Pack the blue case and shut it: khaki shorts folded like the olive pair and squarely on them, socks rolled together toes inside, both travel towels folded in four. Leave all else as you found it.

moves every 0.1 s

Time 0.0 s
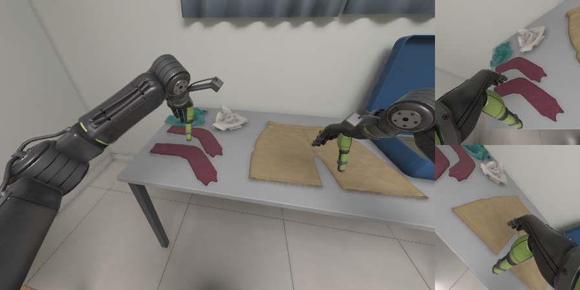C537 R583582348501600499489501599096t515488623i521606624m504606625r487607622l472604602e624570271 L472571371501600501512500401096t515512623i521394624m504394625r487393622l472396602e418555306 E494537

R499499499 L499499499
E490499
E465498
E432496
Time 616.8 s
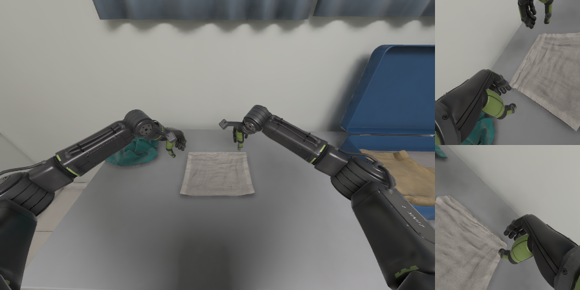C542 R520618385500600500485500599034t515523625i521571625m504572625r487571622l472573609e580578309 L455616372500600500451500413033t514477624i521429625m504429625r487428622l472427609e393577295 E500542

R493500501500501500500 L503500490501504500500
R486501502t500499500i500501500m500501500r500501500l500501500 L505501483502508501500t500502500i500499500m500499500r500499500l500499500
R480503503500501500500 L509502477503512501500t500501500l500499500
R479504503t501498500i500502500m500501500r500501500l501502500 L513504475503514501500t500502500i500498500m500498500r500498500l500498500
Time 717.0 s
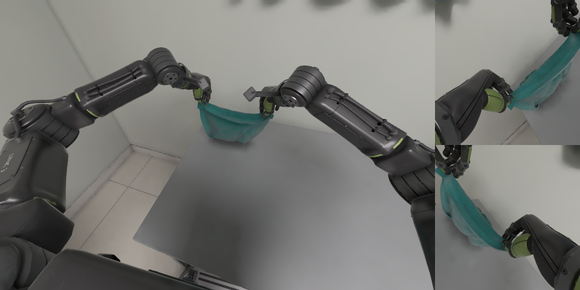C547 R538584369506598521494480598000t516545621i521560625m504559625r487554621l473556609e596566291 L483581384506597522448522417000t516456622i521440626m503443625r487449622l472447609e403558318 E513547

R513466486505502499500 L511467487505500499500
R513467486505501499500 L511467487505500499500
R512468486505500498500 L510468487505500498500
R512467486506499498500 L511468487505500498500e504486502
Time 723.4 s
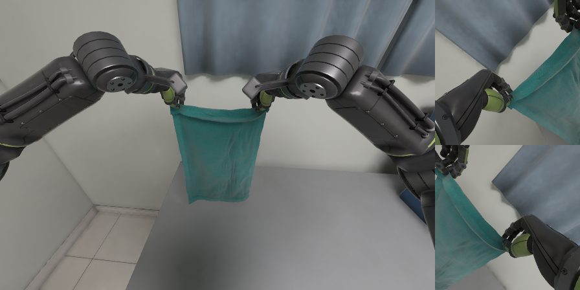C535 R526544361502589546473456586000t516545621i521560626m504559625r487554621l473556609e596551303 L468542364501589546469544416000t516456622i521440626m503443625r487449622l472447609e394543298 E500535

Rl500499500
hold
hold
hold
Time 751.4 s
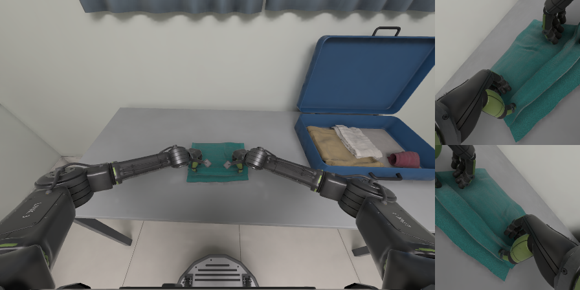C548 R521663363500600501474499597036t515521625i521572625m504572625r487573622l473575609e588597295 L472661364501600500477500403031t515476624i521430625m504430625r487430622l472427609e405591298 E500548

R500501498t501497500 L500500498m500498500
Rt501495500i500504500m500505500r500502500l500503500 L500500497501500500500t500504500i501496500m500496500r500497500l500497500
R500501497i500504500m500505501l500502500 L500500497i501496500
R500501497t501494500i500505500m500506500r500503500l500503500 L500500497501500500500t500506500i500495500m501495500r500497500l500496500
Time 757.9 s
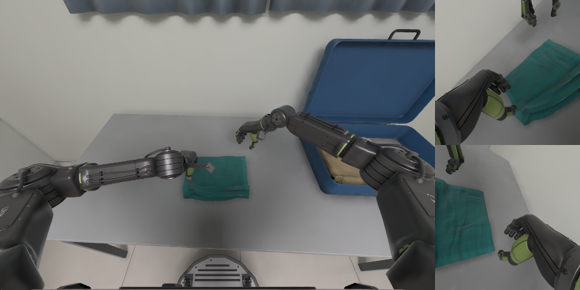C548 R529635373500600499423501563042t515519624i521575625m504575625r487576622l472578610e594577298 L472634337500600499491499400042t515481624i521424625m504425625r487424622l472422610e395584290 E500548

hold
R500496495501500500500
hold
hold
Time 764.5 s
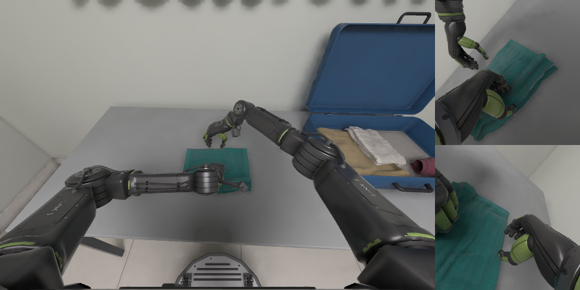C548 R495639377500600499401500517042t515519624i521575625m504575625r487576622l472578610e559580313 L498646333500600500480500402034t515478624i521429625m504429625r487428622l472425610e416595301 E500548

hold
L500502499m500499500
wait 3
Lm500499501
L500502498500500500500
L500503498501500500500i501499501
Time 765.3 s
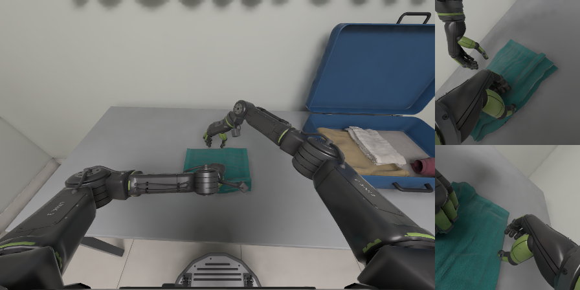C548 R495639377500600499401500517042t515519624i521575625m504575625r487576622l472578610e558580314 L498646333500600501480501402034t515478624i521429625m504429625r487428622l472425610e416596300 E500548

L500503498501500500500
L500502498501500500500
L500503498501500500500i500498500
L500503499501500500500t501497500i500503500m500501500r500507500l500507500
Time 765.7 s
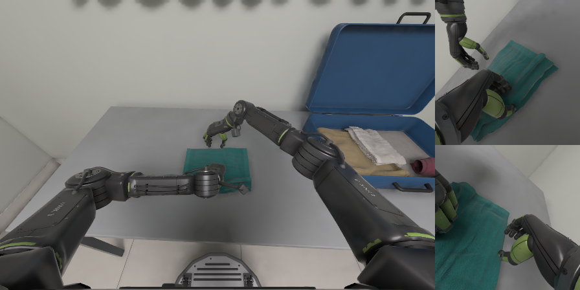C548 R495639377500600499401500517042t515519624i521575625m504575625r487576622l472578610e558580314 L498646333500600503480503402034t515478624i521429626m504429625r487428622l472425610e416596300 E500548

Lt501491499i500506499m500502500
Lt501485497i500509498m500504499
L499502498t501487497m500504499r500503500l500503500
L499502498t501491498i499506499m500504500r500503500l500503500
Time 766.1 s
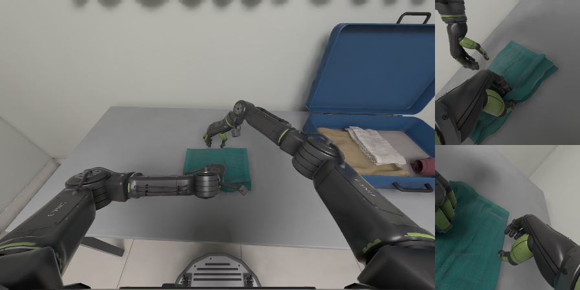C548 R495639377500600499401500517042t515519624i521575625m504575625r487576622l472578610e558580314 L498646333501600504480504402017t516466622i521436624m504432624r487435622l472433610e416596300 E500548

Lt500498500i500503500m500502500
Lt500497500i500504500m500503500r500502500l500502500
L500503498t500499500i500503500m500502500r500502500l500503500
Lt500496499i500505499m500503500r500503500
L499502498t500498499i500504499l500503500
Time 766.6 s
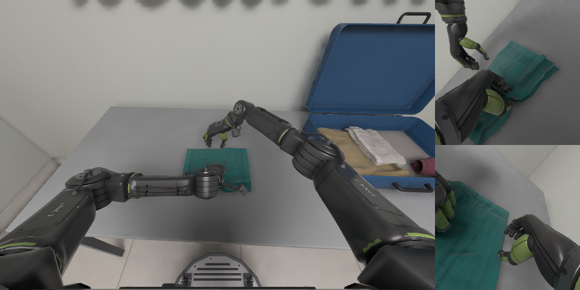C548 R495639377500600499401500517042t515519624i521575625m504575625r487576622l472578610e558580314 L498646333501600504480504402012t516464622i521438624m504436624r487439622l472437610e416596300 E500548

Lt500493498i500506499m500503500r500502500
L499503498
Lt501486495i499509497m500505499r500502500
Lt502482493i499511496m500506498l501501500
Lt502479492i499513496m500507498
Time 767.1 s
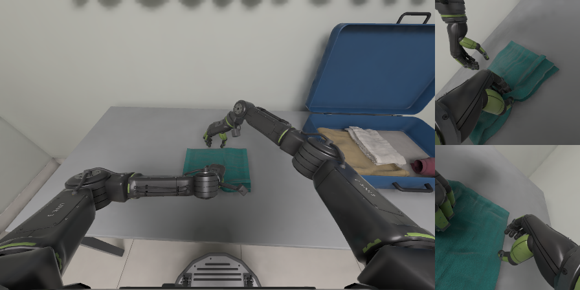C548 R495639377500600499401500517042t515519624i521575625m504575625r487576622l472578610e558580314 L498646333501600504480504402006t516461621i521440624m504438624r487441622l472439610e416596300 E500548

Lt502480491i500513496r500501499l500501500
Lt502479491i500514495m501507498r500502499l500502500
Lt502479490i499515494m501508497r500503500l500502500
Lt502478490i499515495l500502500
L500503498
hold
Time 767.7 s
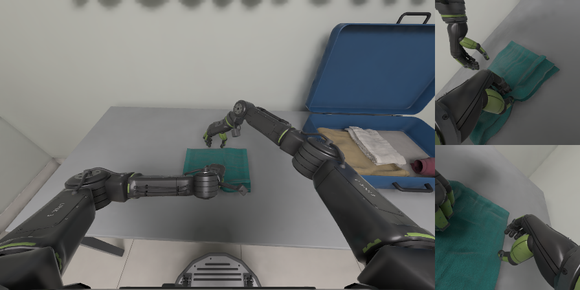C548 R495639377500600499401500517042t515519624i521575625m504575625r487576622l472578610e558580314 L498646333501600504480504402004t517460622i521441625m504439624r487444622l472442610e416596300 E500548

Li499516494m500508497r500501500l500501500
L500503498t502477489
Lm500509497r500502500l500501500
L500502498
Li499516494
L500503498l500501500
hold
Li498516494
hold
Lt502476489i499517494
hold
Lm501509497r501501499l500501500
R501501499 Lt502475488
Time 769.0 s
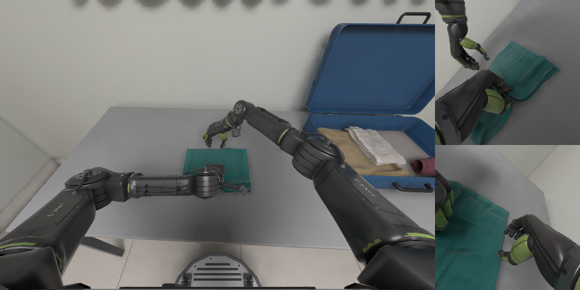C548 R495639377500600499401500517042t515519624i521575625m504575625r487576622l472578610e558580314 L498646333501600504480504402004t517460623i521442625m504441625r487446622l472444610e416596300 E500548

R501506498 Li499517493r500502500
R501510498
R500511498
R500511497 L499503498
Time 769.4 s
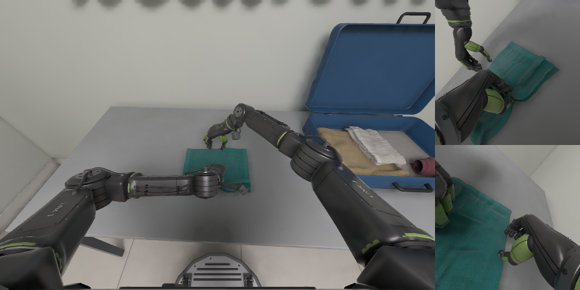C548 R496642377500600499401500517042t515519624i521575625m504575625r487576622l472578610e557582313 L498646333501600504480504402003t517460623i520442625m504441625r487447622l472445610e416596300 E500548

R500511497
R500508498
hold
R500499499
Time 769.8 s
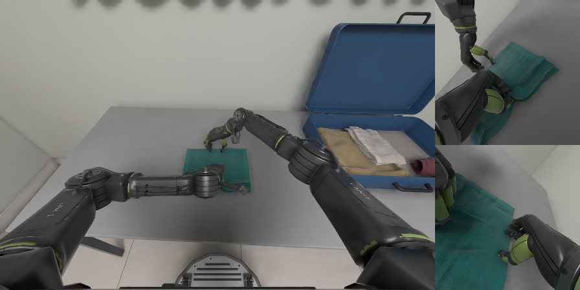C548 R496646376500600499401500517042t515519624i521575625m504575625r487576622l472578610e557584312 L498646333501600504479504402003t517460623i519442625m504441625r487447622l472445610e416596300 E500548

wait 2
R500500499
R500501499
R500502499
R500502499
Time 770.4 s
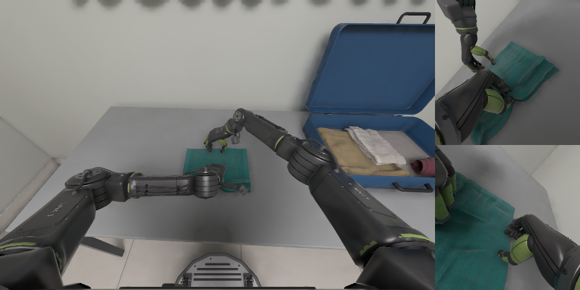C548 R496647376500600499401500517042t515518624i521575625m504575625r487576622l472578610e556584312 L498646333501600504479504402003t517460623i519442625m504441625r487447622l472445610e416596300 E500548

R500503499
R500503499
R501503499
hold
Ri500501500
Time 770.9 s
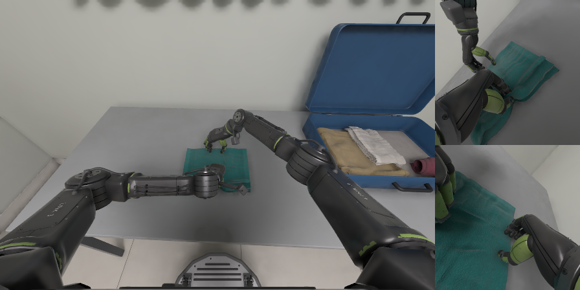C548 R495648377500600500401500516042t515518624i521575625m504575625r487576622l472578610e555584312 L498646334501600504479504402003t517460623i519442625m504441625r487447622l472445610e416596300 E500548

Lm500509496
Rm500501501
hold
Rm499501501
hold
Rt499500500i500501501
hold
R501503499
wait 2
Ri500502500m500501500
hold
Rm501501500
Rt500504500i500497500m500498500r500493500l500493500
Rt500510499i500493499m500497499
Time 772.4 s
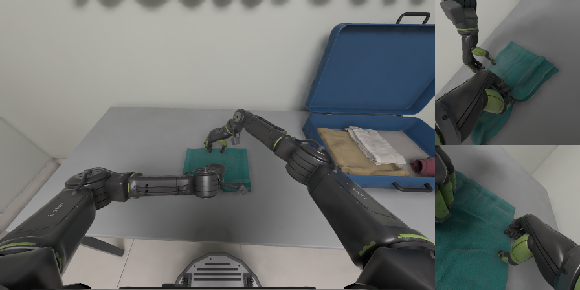C548 R495648377500600499401500517042t515518624i521575626m504575625r487575622l472577610e555584313 L498646334501600504479504402003t516460623i519442625m504441625r487447622l472445610e416596300 E500548

R501504499t501517497i500490498m500495499
Ri500491498m500495499r500497500l500497500
R501503498500500501500t501513497i500492498m500495499r500497500l500497500
Rt500504499i500495500m500497500r500496500l500496500
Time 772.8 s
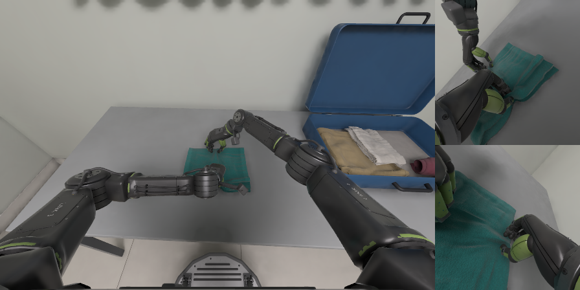C548 R495648377500600500401500517021t516532622i521567624m504570624r487568622l472570610e555585312 L498646333501600504479504402003t517460623i519442625m504441625r487447622l472445610e416596300 E500548

Rt500502500m500498500r500496500l500496500
R501503499t499498501m500499501
Rt499497501i500499500r500498500l500498500
Rt499496501r500498500l501498500
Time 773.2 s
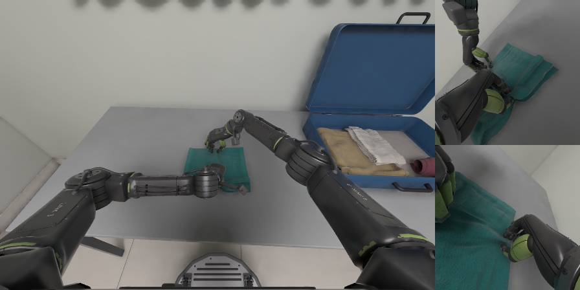C548 R495648377499600500401499517017t516533622i521564624m504567625r487563622l472565610e555585312 L498646334501600504479504402003t517460623i519442625m504441625r487447622l472445610e416596300 E500548

R502504499
Rt499495502i500502501r500502500l500502500
Rt499497501i500501500r501500500l500500499
Rt500505499i500497499m500498500r500499500 Li501518493
Rt500513496i500493498m500496499l500498500
Rt500511497 Ll500501500
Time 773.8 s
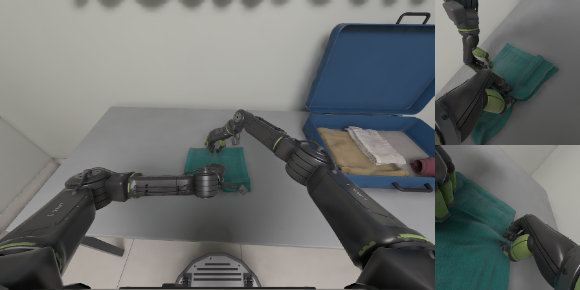C548 R495649377499600500401499517012t516537622i521563624m504564624r487562622l472564609e555585312 L498646334501600504480504402003t518460623i523442625m504442625r487448622l472445610e416596300 E500548

R502504498500500499500t501517494i499490497m500495498r500499500 Lt501474488
R502504498t501517494i499488497m500495499l500499500 Li497517493
Rt502519492i499486496m500494498r500498500l500499500
Rt502519492i499485495l500498500
Rt503519492i499485495m501493498r500498500l500498500 Li498518493
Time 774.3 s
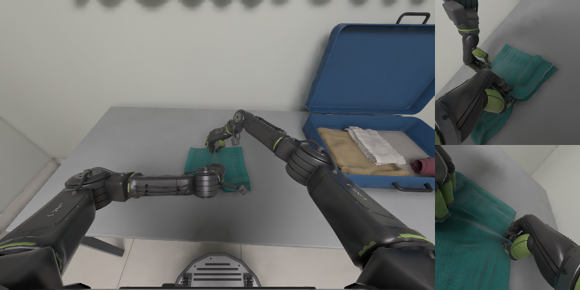C548 R495648377499600500401499516006t515541621i521562625m504563624r487560622l472562609e555585312 L498646334501600504480504402003t518460623i521442626m504442625r487447622l472446610e416596300 E500548

Ri499485495r500498500l500498500
Rt503519492i500484495l500498500 Lm501509497
R502504499t503519491m500492497r500498500 Lr500501500
Rt503520491i499483494l500498500
Lt501473487i499519492m500509496l501501500
Rr500499500
Lr500501499
R502504499m500491498
hold
Rt503521490i499483494m501491497r500499500
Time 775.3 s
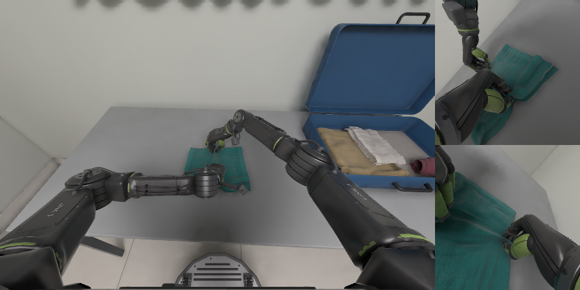C548 R495648377499600500401499516005t515541621i521561625m504561625r487556622l472558609e555585312 L498646334501600504479504402003t517460623i521442626m503442625r487448622l473447610e416596300 E500548

Rl500499500
Ri499482494
Rr500499500
Rt503522490m500491497
Rl500499500
Rt503523490i499482493r500499500
R503501499m501490496 L499500498
R503494499l500499500 L499493499
R502484500i499481493r500499500 L499483500
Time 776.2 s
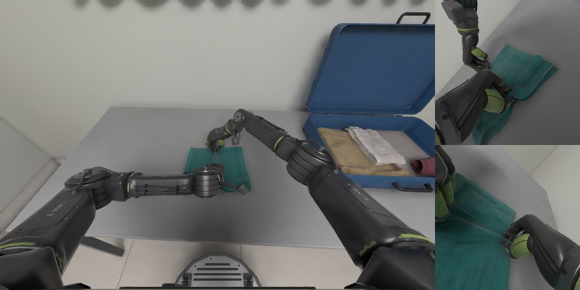C548 R495647376499600499401499516004t515542622i521561626m504561626r487554622l472556609e556585312 L498645333500600504480504402003t517460623i521442626m503442625r487448621l473447610e416596300 E500548

R501473500t503523489 L499472500
R500465500 L499467500m501509496
R501465500m500489496l501499500 L499466500e500484510
R500465501 L500465501e500483510
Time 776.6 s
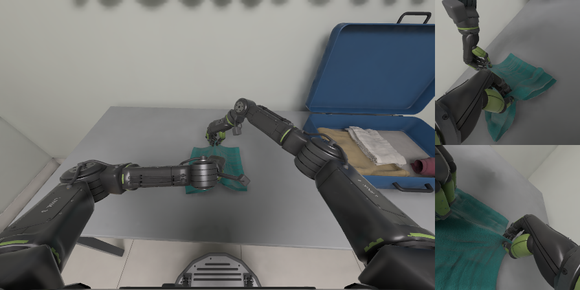C548 R495635377499600500401499517004t515542622i521560626m504561626r487553622l472555609e560580314 L497632334500600504480504402002t517460623i521442626m503442625r487449621l473447610e415591303 E500548

R501466501t504524489r500499500 L500466502e501484509
R500465502i499481492m501489495 L500466503e502484509
R500466502i499480492l500499500 L499466502e502484508
R500465502m501488495r500499500 L499465503e502483508
